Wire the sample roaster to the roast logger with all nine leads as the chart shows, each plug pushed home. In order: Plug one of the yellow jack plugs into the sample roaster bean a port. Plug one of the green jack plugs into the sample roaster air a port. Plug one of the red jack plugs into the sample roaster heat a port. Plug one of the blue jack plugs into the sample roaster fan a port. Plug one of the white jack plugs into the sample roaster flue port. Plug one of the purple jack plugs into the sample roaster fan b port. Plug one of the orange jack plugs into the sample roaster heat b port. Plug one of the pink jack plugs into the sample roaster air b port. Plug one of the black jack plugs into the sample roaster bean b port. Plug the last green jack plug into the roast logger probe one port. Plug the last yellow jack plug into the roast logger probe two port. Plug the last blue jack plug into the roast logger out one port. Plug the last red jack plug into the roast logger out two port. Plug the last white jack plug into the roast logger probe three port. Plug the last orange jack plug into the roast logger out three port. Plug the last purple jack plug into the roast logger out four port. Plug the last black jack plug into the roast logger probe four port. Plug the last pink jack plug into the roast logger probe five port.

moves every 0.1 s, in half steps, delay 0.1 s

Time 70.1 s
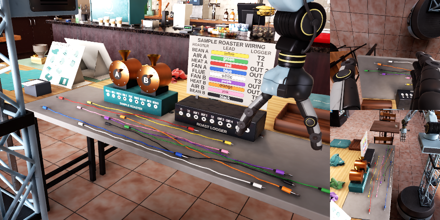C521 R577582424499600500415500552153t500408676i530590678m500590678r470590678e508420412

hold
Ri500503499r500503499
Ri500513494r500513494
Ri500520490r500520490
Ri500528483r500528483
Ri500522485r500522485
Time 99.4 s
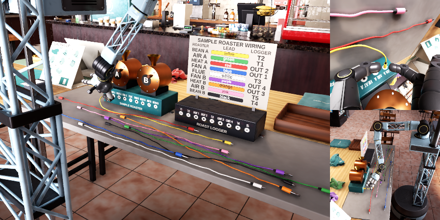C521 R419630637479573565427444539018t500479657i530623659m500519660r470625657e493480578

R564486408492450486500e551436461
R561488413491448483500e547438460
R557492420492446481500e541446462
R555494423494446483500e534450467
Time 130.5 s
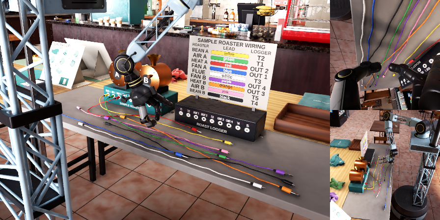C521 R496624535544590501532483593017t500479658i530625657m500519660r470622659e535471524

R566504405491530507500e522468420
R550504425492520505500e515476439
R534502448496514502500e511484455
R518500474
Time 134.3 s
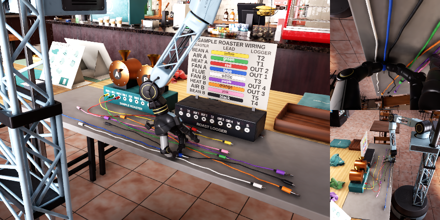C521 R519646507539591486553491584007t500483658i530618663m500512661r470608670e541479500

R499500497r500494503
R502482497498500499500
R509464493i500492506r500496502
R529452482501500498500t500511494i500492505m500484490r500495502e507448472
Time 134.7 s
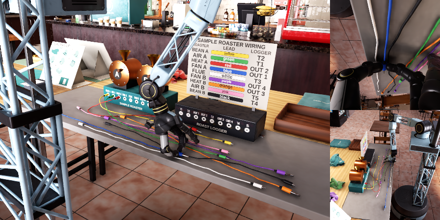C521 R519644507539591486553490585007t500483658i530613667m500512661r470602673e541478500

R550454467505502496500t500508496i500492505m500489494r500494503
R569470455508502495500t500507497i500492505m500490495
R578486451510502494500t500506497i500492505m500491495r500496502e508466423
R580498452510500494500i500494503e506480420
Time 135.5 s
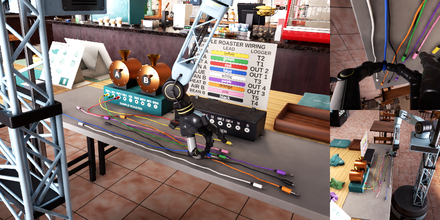C521 R546637491545589494553479582006t500483659i530598675m500512661r470594676e544464477

R541538474504500498500t500507496i500497501m500489494e500534461
R522538487i500498501m500490494e499534478
R508530495t500508495m500488493e499530490
R502512501501500498500t500507496m500490494e499516497
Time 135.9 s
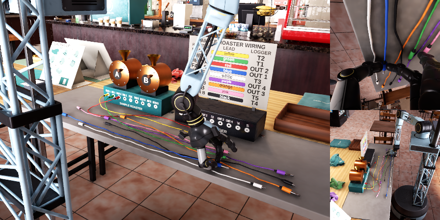C521 R553643486546589496553476582006t500483659i530595676m500512661r470594676e543470468

Rt500506497m500491495e500506500
hold
R500498500
hold
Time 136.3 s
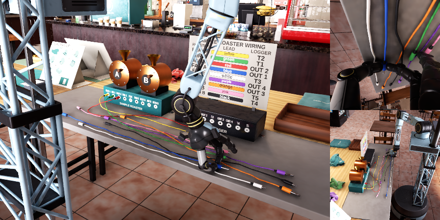C521 R553645486547588496553476581006t500483659i530595676m500512661r470594676e543472468

Rt500503498m500495497
Rt500500499m500499500
Rt500499500m500501500
hold
Rt500498500m500502500
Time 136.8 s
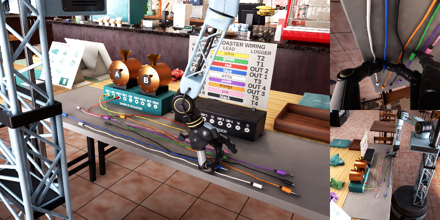C521 R553645486547588496553476581007t500482659i530595676m500513661r470594676e543472468

Rt500497500i500511494m500505500r500511494
Rt500496499i500519490m500506499r500517491
Ri500520488r500517490
Ri500516489r500516490
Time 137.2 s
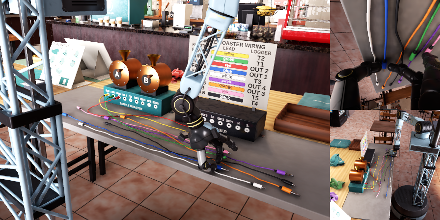C521 R553645486547588496553476581015t500479658i530609669m500518660r470607670e543472468

Ri500507495r500514490
Rt500501500i500507495r500511492
R500498500
Ri500506495
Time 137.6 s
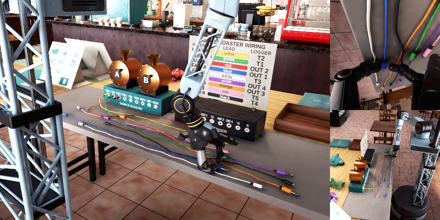C521 R553645486547588496553476581017t500479658i530619662m500519660r470622659e543472468

Rr500503497
R500494500
R500484500i500503497
R500468500t500499500
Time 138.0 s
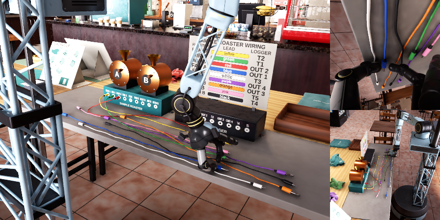C521 R553644486547588496553476581017t500479658i530623659m500519660r470622659e543471468

R499450502i500502498
R478448513500494500500i500504496e500452504
R444462534499484502500e500476516
R409476555499470502500i500504496e502494532
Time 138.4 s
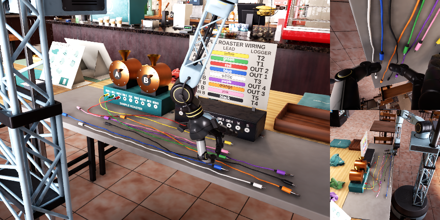C521 R551635487547588497551476583018t500479658i530622660m500519660r470622659e543463469

R391480570497460501500i500504496e502508550
R383476575497452501500e502508559
R380478575497446501500i500503497e499516572
R382478572497442501500e498512578
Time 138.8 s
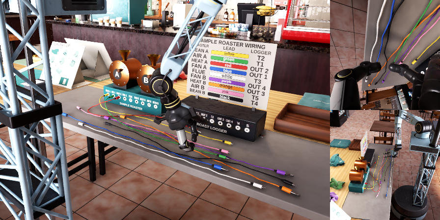C521 R529630501545589509525478594018t500479658i530622660m500519660r470622659e544463477

R386480569497440501500e494516585
R393480566497440501500e490514587
R398478565497440501500e487506592
R400482562497440501500i500503497e482510592
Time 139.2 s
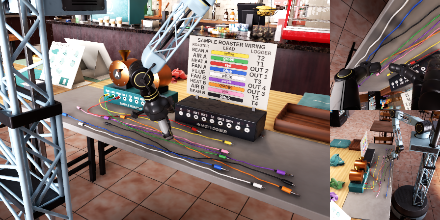C521 R507626516538589525485479597018t500479658i530621660m500519660r470622659e543465494

R404482559496440500500e479508597
R407486559498442499500e474508598
R410486558498442499500i500503497e467502606
R412486557498440499500e462498603
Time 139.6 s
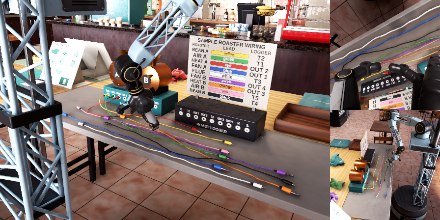C521 R488622528525590536447482583018t500479658i530620661m500519660r470622659e539467514

R412490557497440498500e456496604
R412492557498440499500i500503497
R412492557498442499500
R411492556498442499500i500503497e433488609
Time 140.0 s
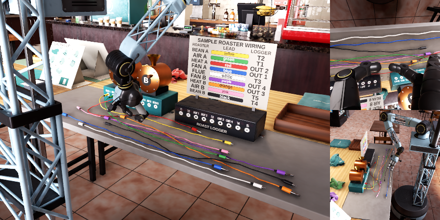C521 R470620540510590542417484554018t500479658i530618662m500519660r470622659e530466535

R410496558498440499500i500503497e427484606
R411498559499440497500i500503497e420484603
R411500559499440497500
R409500560499442497500i500505496
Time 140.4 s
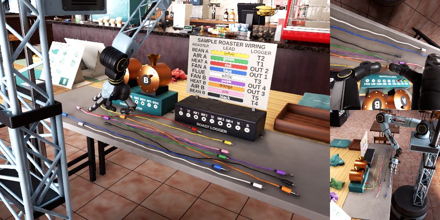C521 R452620551494591542402486516018t500479658i530616665m500519660r470622659e515464558

R406500563499442497500i500506495e394472595
R402502563499442497500e392470587
R400504566501440498500i500505496
R395504570501440498500i500505496
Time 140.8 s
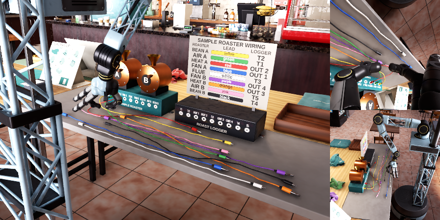C521 R432620563480591536404488476018t500479658i530618663m500519660r470622659e494459577

R390504572501440498500i500505496e373466569
R385504576501442498500i500503497e375466558
R384504577501446498500e376472547
R386504574501452498500i500502498e386472539
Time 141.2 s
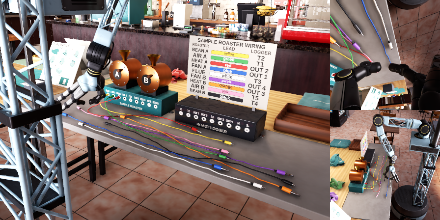C521 R410621578468591527422490439018t500479658i530623658m500519660r470622659e469453592

R393502569501458498500e399480528
R412502557500468500500e421490518
R436502541500480500500e446494512
R462500524500490500500e471498506
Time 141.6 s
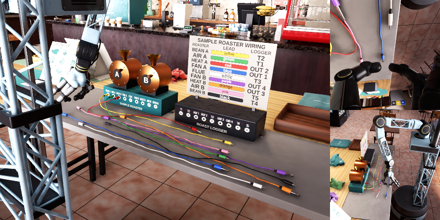C521 R390622591462591517441491420018t500479658i530624657m500519660r470622659e448449598

R484500511500496500500e489498503
hold
hold
hold
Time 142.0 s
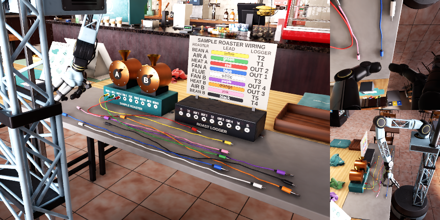C521 R387622593462591516443491418018t500479658i530625657m500519660r470622659e443448599

hold
R493520508
R484542516
R472568523
R467580527503500499500e472584511
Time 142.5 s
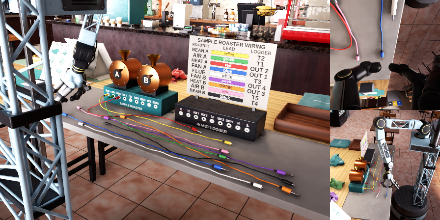C521 R385626595462591516443491418018t500479658i530625657m500519660r470622659e442452600

R470582524e476584509
R477572519
R485550514
R491532507
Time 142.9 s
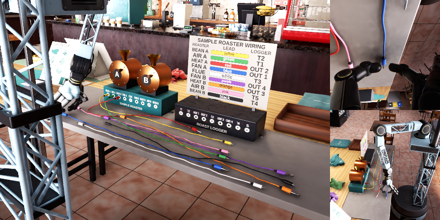C521 R380642600462591517444492418018t500479658i530625657m500519660r470622659e438468602

R496514502
hold
R500500500
Rt500502500m500498500r500502498
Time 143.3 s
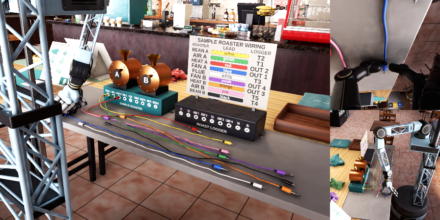C521 R378646601462591517443492418018t500479658i530625657m500519660r470622659e436472602

Rt500505500m500495500
hold
Rt500504500m500495500r500503497
Rt500503500m500495500
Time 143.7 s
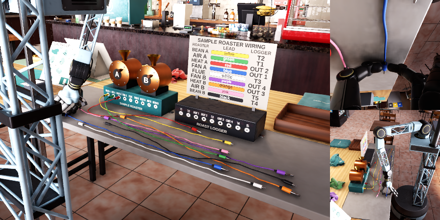C521 R378646601462591517443492418010t500482658i530625657m500515660r470621660e436472602

Rt500503500m500495500
Rt500500499i500499501m500497498r500503497
Rt500502498i500495504m500495496r500501499
Rt500504497i500493506m500492495r500499501
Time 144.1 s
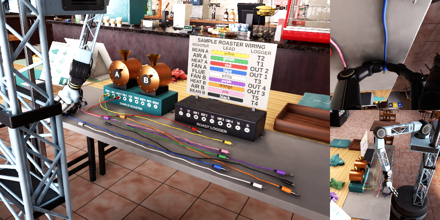C521 R378646601462591517443492418007t500483658i530624657m500513661r470620661e436472602

Rt500506497i500492506r500498501
Ri500492506m500492496r500498501
Ri500492506m500491496r500498502
Rt500507496i500492505m500490495r500492506
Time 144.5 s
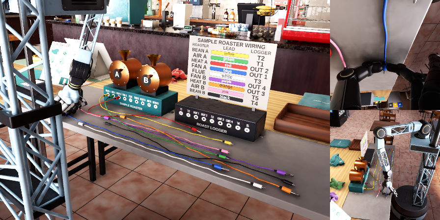C521 R378646601462591517443492418007t500483658i530615665m500513660r470617663e436472602

Rt500506497i500492505m500491496
Ri500492505r500492506
Ri500492505r500493505
R500492500t500507496i500492505m500489494r500495503
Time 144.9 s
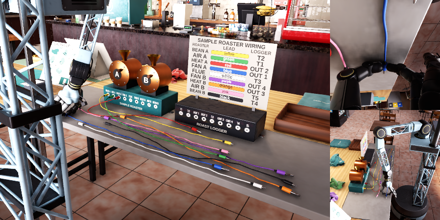C521 R378646601462591517443492418007t500483658i530605671m500513660r470610669e436472602

R500478500i500493504r500499500
R500458500i500495502r500501499
R500436500r500497501
R517430503498510503500i500498501r500494503
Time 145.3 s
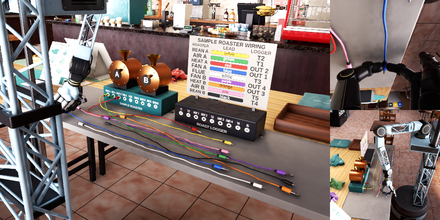C521 R378641601462591517443492418007t500483658i530597675m500513660r470607671e436468602

R546440513494524506500t500508495i500498501m500487493
R572456520489540510500t500510495m500485492r500494503
R579464524488548512500t500511494m500483490r500495502
R575470519487552513500t500512493m500481489r500495502e629494460
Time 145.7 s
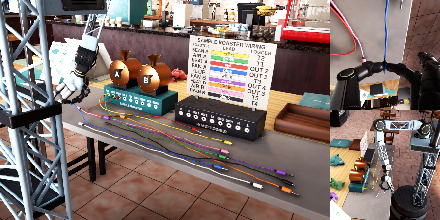C521 R388629603462590521429486431007t500483658i530595676m500513661r470599674e447457600

R569474518489552514500t500513492i500501500m500480488
R568480519491552515500i500502499r500501500
R566482518492552516500t500514492m500479487
R562488516494552518500t500514491m500478486
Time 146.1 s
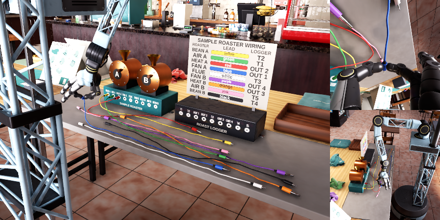C521 R402624607462588528411474462006t500483658i530596676m500513661r470597675e470456591

R562490516497552517500t500515491
R562496516499552518500m500477485r500499500e603538436
R562502516499552518500e602544431
R565510516500552519500t500515490i500499501m500476484r500498501e602556423
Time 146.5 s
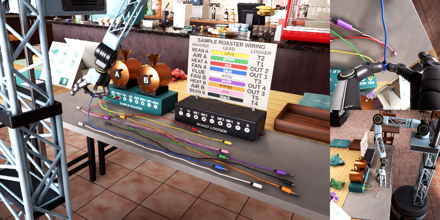C521 R414623611464585539407463497006t500484659i530597675m500513661r470597675e490460580

R566516518503554518500e591568422
R569522520506554517500e583576419
R573532525507552516500e576586415
R569538532506546513500e561588422
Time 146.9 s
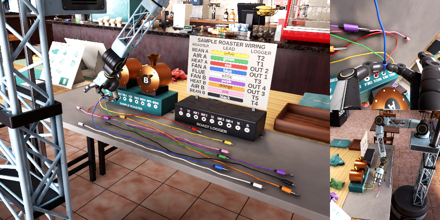C521 R428626615472580552418451530006t500484659i530596676m500513661r470596676e508472565

R557544541506536510500e537582443
R541542541505524508500e514564469
R526530534e504538486
R514514520e499514497
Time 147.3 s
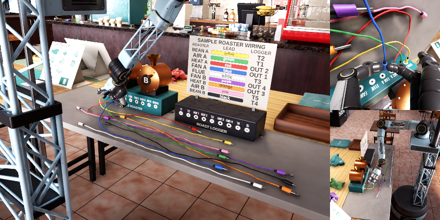C521 R438634623479577560430445546006t500484659i530596676m500513661r470595676e516487554

hold
Rt500513492i500499500m500480488r500498500
Rt500509494i500498501m500486492r500497501
Rt500508495i500498500m500488493
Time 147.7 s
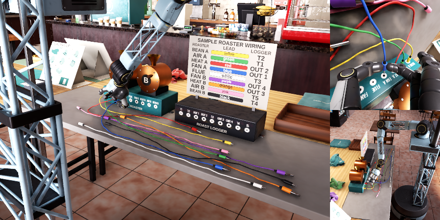C521 R440635625479577561430445546006t500484659i530595676m500513661r470595676e516489553

hold
Rr500501500
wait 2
R503500507501500498500
R506502513
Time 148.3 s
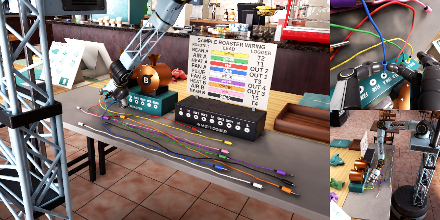C521 R440635625479577561430445546006t500484658i530593677m500513661r470594677e516489554

R510502515503502499500
R510500515
R509498512
R507498511
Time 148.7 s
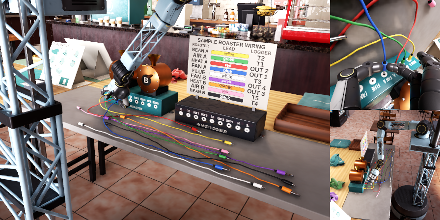C521 R441636628480576562430445545006t500484658i530593677m500513661r470594677e516489554

R507500511
R507500511
hold
R502500504
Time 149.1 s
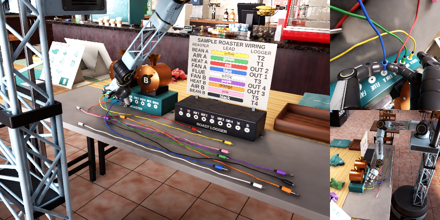C521 R443636630480576562430445545006t500484658i530593677m500513661r470594677e516489554

hold
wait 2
Rt500509494i500501500m500486492r500500499
R501498503
R503498507
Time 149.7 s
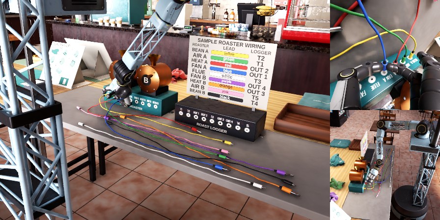C521 R443636630480576562430445545006t500484658i530594676m500513661r470594677e516489554

R506500510r500501500
R507500511
R509500512t500510494m500484491
R511498513t500512493m500481489
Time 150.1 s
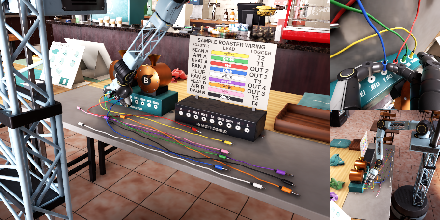C521 R444636632480576562430445546006t500484658i530594676m500513661r470595676e515488555

R511500513t500514491m500479486
Rt500515490m500476484
R507498509t500517489m500474482
Rt500519488m500471480
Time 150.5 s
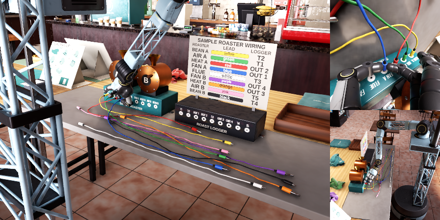C521 R445636633480576561430445545006t500484658i530594676m500513661r470595676e515488555

hold
hold
R505500508
R504500505t500510494m500484491
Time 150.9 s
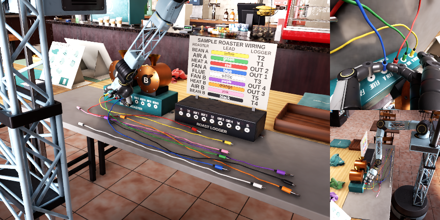C521 R445635633480576561430445546006t500484659i530594676m500513661r470595676e515488555

R502500504t500500499m500499500
R502500501t500499500m500501500
R500500500t500499500
Rt500498500m500502500
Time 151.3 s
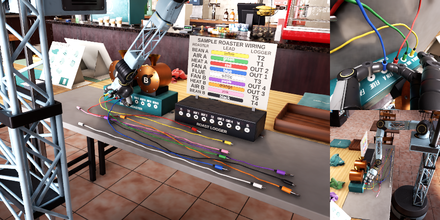C521 R445635633480576562430445546007t500483658i530594676m500513661r470595676e515488555

Rm500502500
R498502496503500499500t500495500i500502499m500505500r500502499e505510491
R494504494505502499500t500497500i500515492r500515492e509526482
R489508491510502499500i500517491m500503499r500517491e510538476
R486508492512502500500i500519488r500519488e511538474
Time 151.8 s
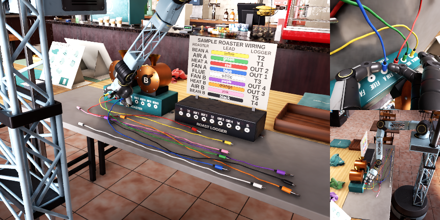C521 R444636633481575563430444545015t500480658i530598675m500518661r470598675e516490554

R488508493509502501500i500516489r500516489e508532479
Ri500513490r500513490e505518487
hold
Ri500503497r500503497
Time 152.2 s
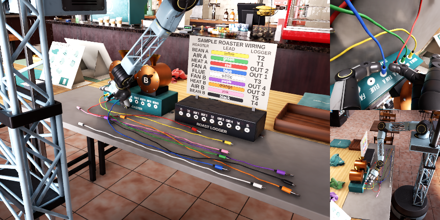C521 R442637632481571567431442543016t500479658i530621660m500519660r470621660e517496550

Rt500504500m500496500
Rt500506500i500503497m500495500
Rm500495500
Rt500504500m500495500
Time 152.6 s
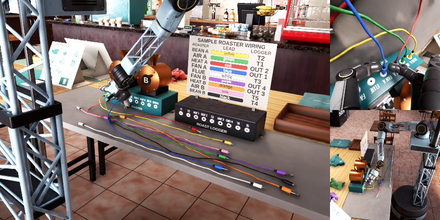C521 R442637632482571568431442543013t500480658i530621660m500517660r470621660e517496550

Rt500498500m500495500
Rt500500499m500499499
R500500500t500506495i500502498m500490493r500502498
Rt500514491i500498501m500481487r500498501
